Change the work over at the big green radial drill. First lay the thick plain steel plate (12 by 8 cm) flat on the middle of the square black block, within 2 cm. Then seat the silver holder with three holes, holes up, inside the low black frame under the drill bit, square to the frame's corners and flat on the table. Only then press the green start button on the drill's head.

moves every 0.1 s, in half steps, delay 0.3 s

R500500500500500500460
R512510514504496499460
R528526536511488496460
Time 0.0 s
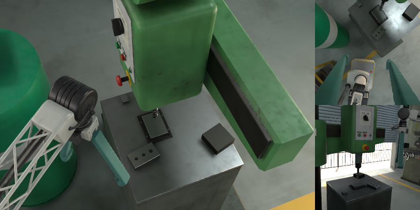C557 R451797379500600500591500460190e388721271

R545538555518482493500
R555546567522478492460
R556548571524478490460
R558550573526478490460
R556548571528478491460
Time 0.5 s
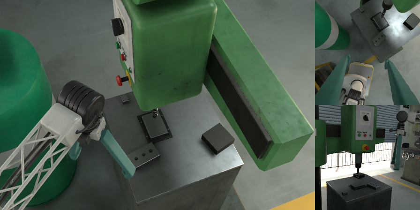C557 R458803387502600508595501469171e388721272

R558548571528476493460
R558548571528476493466
R558550573527478495500
R556550573527480495500
R556548573527478497500
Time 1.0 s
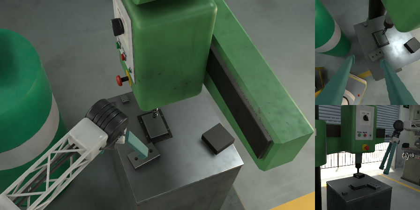C557 R473816407501596530600502491126e391721275

R556548571527478499500
R558550571527478499500
R558550573526478501500
R558548573526480501500
R554548571526480503500
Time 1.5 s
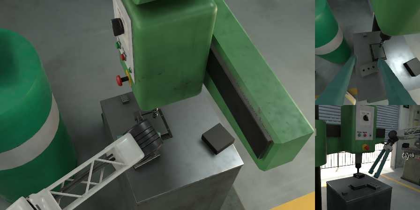C557 R489831428491586551599501515106e405723288

R547544567524480504500
R540544560520484504500
R525538551516490503500
R513524531510496502500
R506512513
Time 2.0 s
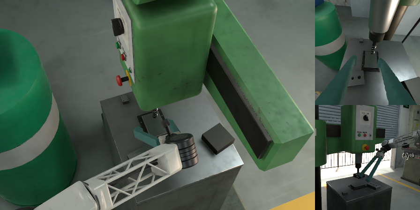C557 R502843445478575563595501532106e425727301

R500500502502500498500
hold
hold
R496508509
R491520527
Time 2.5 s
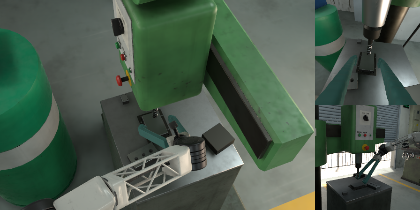C557 R504847451474571566593500536106e435731308

R487530536
R488530534
R491526525
R493522515
R497514508
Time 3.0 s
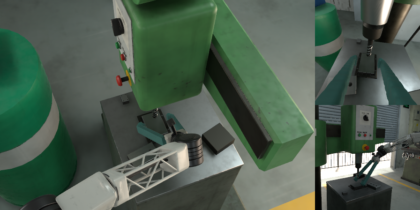C557 R502852457474571566593500536106e436732311

R499506504
hold
R500500500500500500460
R500500500500500500460
R500500500500500500460
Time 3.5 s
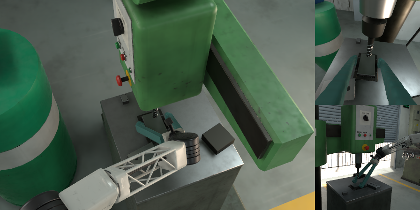C557 R501856460474571566593500536106e437733313

hold
hold
R500500500500500500460
hold
hold
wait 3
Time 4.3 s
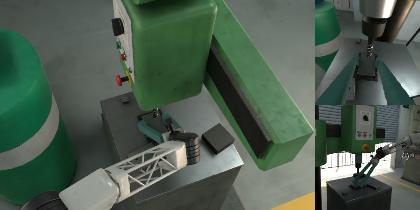C557 R501856460474571566593500536080e437733313

hold
R500496500
R500490500
R500480500
R503468496
R519462485500498500500
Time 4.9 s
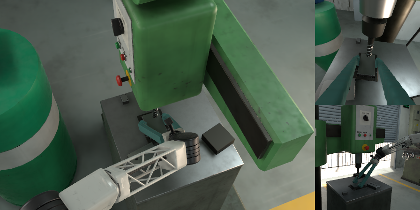C557 R501856460474571566593500536079e437733313

R538464468
R555466445502508500500
R561468430502522498500
R555472429500532498500
R545474439496536499500
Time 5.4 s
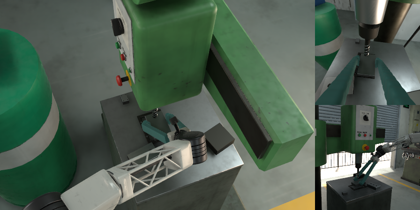C557 R506851456474571565593501537079e438733312

R543474451496536499500
R550472458496534499500
R564472471498534500500
R578470484498536502500
R590472498498536502500
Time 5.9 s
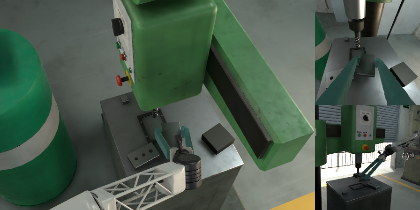C557 R522846440498570571600500504079e425727297

R600472508500534500500
R603476512502530498500
R605480513502530498500
R600484510500528498500
R592486508500526498500
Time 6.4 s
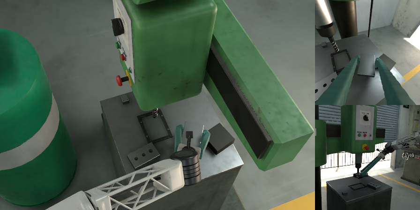C557 R544842439517571568597501475079e424727297

R578490508502522498500
R560494507502516498500
R534492502502510498500
R510488500500504498500
hold
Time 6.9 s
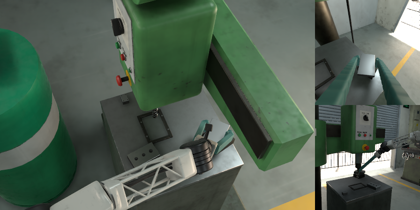C557 R568842442532571562589501454079e433730304

hold
hold
hold
hold
R499488496
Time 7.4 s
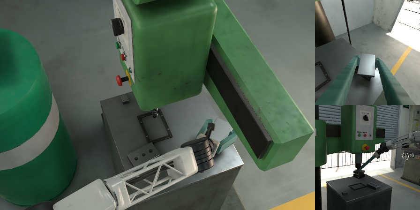C557 R571842443534571562587500451079e435730306

hold
R496488497
hold
hold
R497498495
R497508495
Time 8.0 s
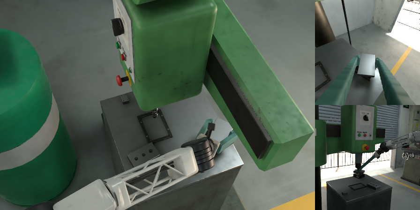C557 R571842443534571562587500451079e435730306

R496510497
R498514500500500500522
hold
R498498498
hold
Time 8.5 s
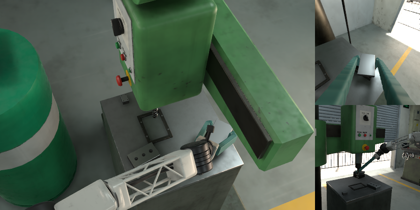C557 R571845443535570562587500451079e435731306

hold
hold
hold
hold
hold
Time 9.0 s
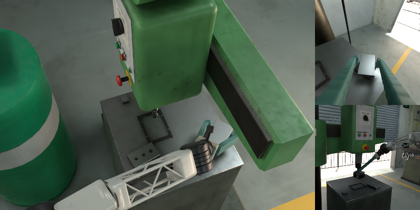C557 R571845443535570562587500451097e435730306

hold
hold
hold
R500502500
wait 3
R489476482498502500497
R476450465498508502500
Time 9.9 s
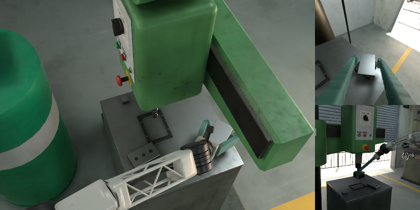C557 R571846443534570562587500451101e435731306

R459434456498514502500
R447446458496520501500
R425466462495522503500
R410486468495520503500
R403506473495518503500
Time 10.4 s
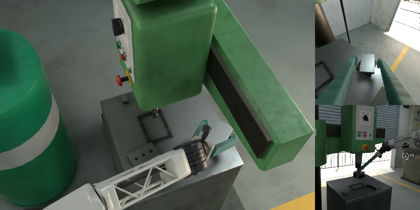C557 R565837436538571559584500445098e422726298

R401510476495516503500
R400516478497514504500
R401516476497514504500
R401516476497512506500
R402516478497512506500
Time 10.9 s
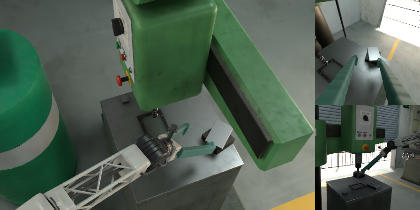C557 R543835428547573550574500432098e405723289

R402514478497512506500
R400514478497512504500
R400518478499512504500
R400518480499512506500
R406520483499512506500
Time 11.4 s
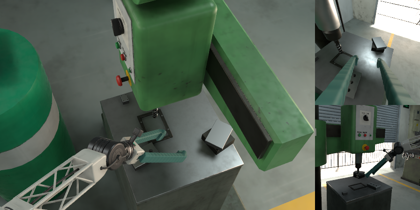C557 R516839422552573544564499424098e391721276

R415522487499512506500
R432528492499510504500
R454530498497506504500
R476522500
R494508501499500506500
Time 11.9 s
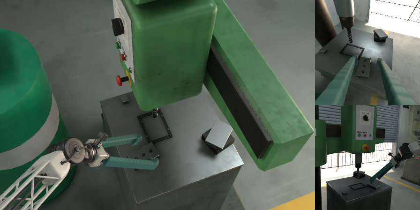C557 R489843417558573537554500416098e386721265

hold
hold
R515514509
R527528517
R533534520
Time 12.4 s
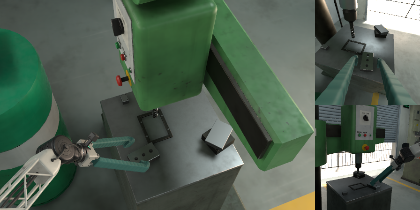C557 R484847417558574535552500414098e387721266

R528526515
R519524509
R509520506
R504512503
hold
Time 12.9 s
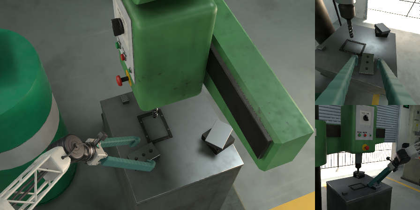C557 R490853420557575535552500415098e389721274

hold
R500500500500500500460
R500500500500500500460
R500500500500500500460
hold
R500500500500500500460
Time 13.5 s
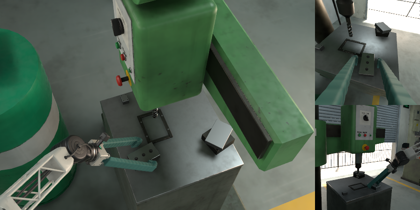C557 R492856421557574535552500415098e390721276

hold
hold
hold
hold
hold
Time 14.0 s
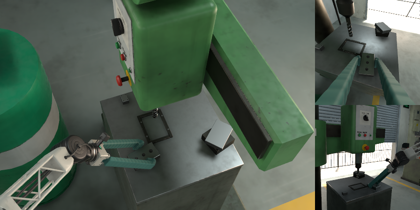C557 R492856421557574535552500415070e390721276

hold
hold
R500496500
R500490500
R500484500
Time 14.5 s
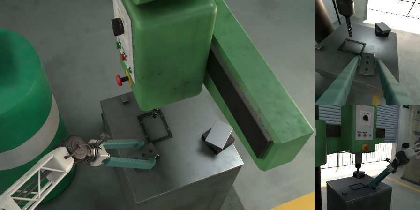C557 R492856421557574535552500415069e390721276

R500476502
R503464509500492500500
R503460515500480500500
R503452519502474498500
R505456519501472496500
R504466521500472498500
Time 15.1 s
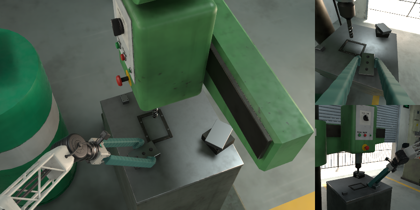C557 R492853422556575535554500416069e390721275

R508478524500474498500
R507482519501478496500
R505486517498480498500
R505490515498480498500
R505490517500480498500
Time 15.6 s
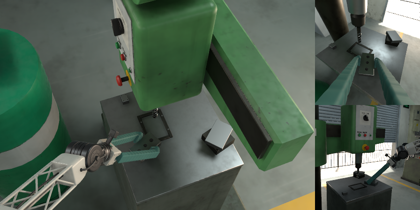C557 R494847428544575550574501433069e388721271

R505490515500480498500
R505492515500480498500
R507494519500478498500
R507498519498476498500
R508500522498474500500
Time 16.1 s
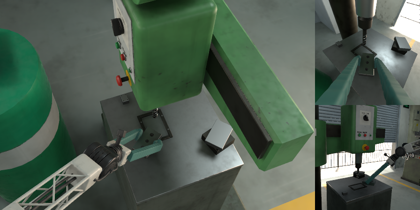C557 R495847433534575558586501449069e390721275

R509496528500470498500
R510496532500466498500
R510494534500466498500
R512494535500464498500
R510492536503464496500
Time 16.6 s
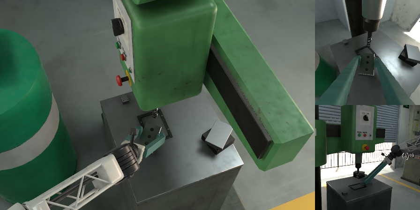C557 R497848440518575564596501472069e398722283

R509494538500464498500
R507496538500464498500
R508498536502466498500
R506500536504468499500
R505502529502474498500
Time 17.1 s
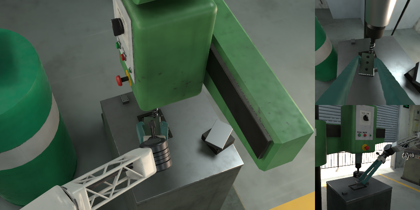C557 R499849450495575566600501507069e416725298

R504504521502480498500
R502498511504488499500
hold
hold
hold
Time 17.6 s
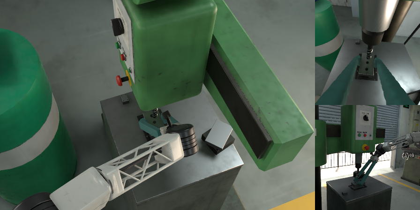C557 R501852459477575562594501535069e434732313

R498490498498500500500
hold
R500496498
R501504496
R501510496
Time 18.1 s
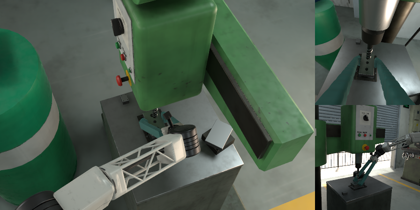C557 R501852460476574562593500536069e435732313

R501508496
R498510500498500500522
R498504500
hold
hold
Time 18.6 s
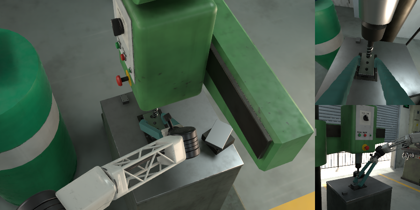C557 R501855460476574563593500536069e436732314

hold
hold
hold
hold
hold
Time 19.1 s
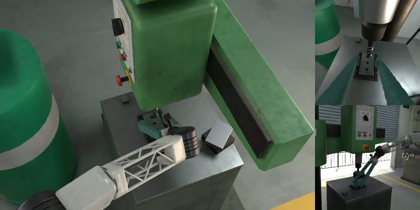C557 R501856460476574562593500536088e436732314

hold
R506472479502502500500
R512444457502506500500
R509418449504512501500
R500410453506518501500
R490400454508522501500
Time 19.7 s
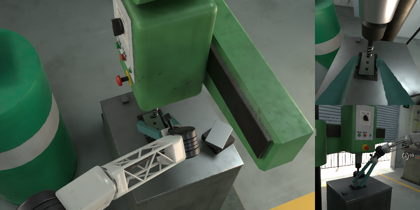C557 R502852457477574563594500535091e433731310

R481400460508526501500
R470406462508528501500
R458408464508528501500
R446414464506526501500
R437422466506526501500
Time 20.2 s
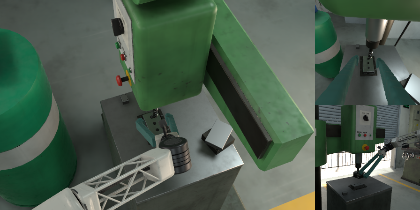C557 R501830446487570571598500518091e416725294

R431428467506524499500
R424432468508524499500
R422436470508522499500
R421436474506522499500
R430440481504520499500
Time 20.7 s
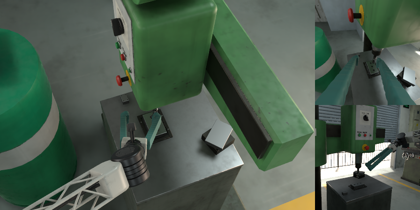C557 R486808436505564577600500493091e386721270

R439444487504516499500
R449448491506514501500
R452450493506514501500
R458450498506514501500
R463454503504514501500
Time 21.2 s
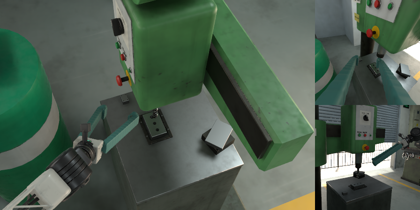C557 R467791430523559577596498473091e368725243

R468454507504512501500
R472454509506512499500
R475454514506512499500
R476452518506514499500
R480452523506516499500
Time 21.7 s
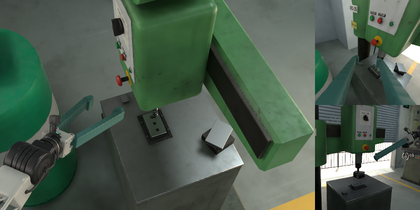C557 R456778429535556576591499459091e372727230

R483448527507516497500
R486446534507516497500
R490442543507518497500
R494436554507522495500
R499430563507524493500
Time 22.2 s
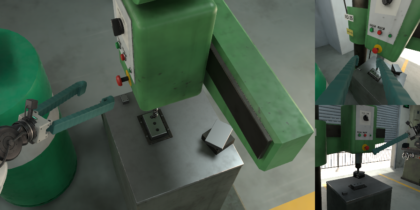C557 R450765434547551572584499446091e383726232

R504430570509524494500
R506436568507520493500
R510448559505514493500
R511464543505508493500
R506482521505504495500
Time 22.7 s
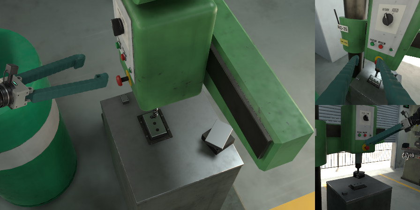C557 R449747449562546563571500430091e390722256

hold
hold
hold
hold
R499500530
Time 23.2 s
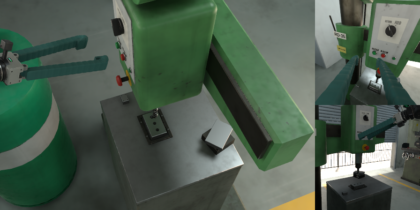C557 R450739458568543559565500424091e389721271

R500500559
R517504566
R534498547
R537498529
R532500516
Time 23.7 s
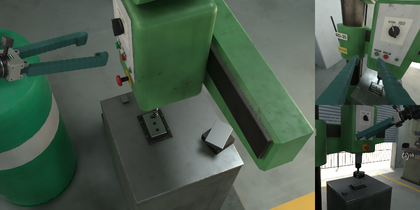C557 R450739464568543559566500425091e389721276

R517498505
hold
hold
R502500500
hold
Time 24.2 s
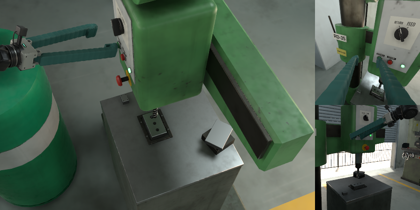C557 R457739472568543559565500424091e389722284

hold
hold
R478492486
R453484469
R437470452
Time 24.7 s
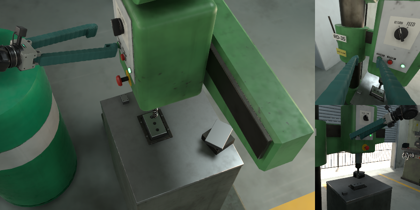C557 R457739472569542559565500424091e389722284

R436464448
R439458444
R446460448
R457466456
R468472466
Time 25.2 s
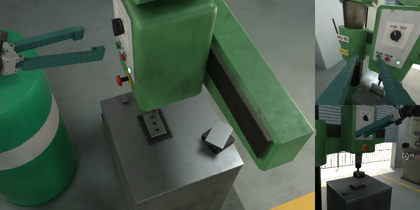C557 R445734463569541560566500424091e388721276

R483484481
hold
hold
hold
hold
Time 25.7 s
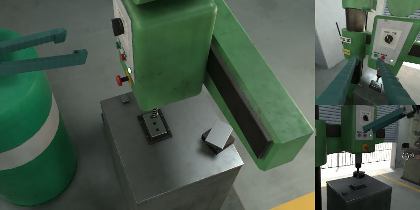C557 R435725453568542560566500425091e389721270

hold
R500500500
hold
hold
hold
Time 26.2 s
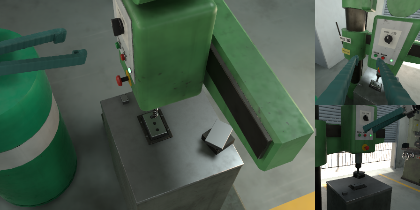C557 R435725453569542560566500425091e389721270

hold
hold
hold
hold
hold
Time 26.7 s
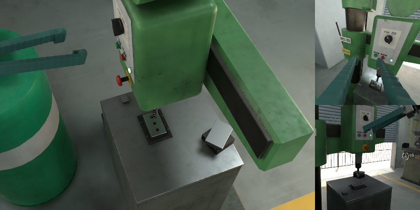C557 R435725453569542560566500425091e389721270

hold
hold
hold
hold
hold
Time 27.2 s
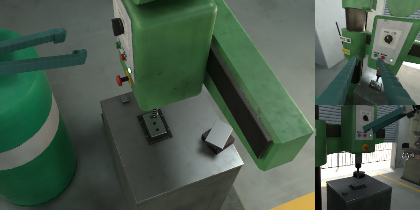C557 R435725453569542560566500425091e389721270

hold
hold
hold
hold
hold
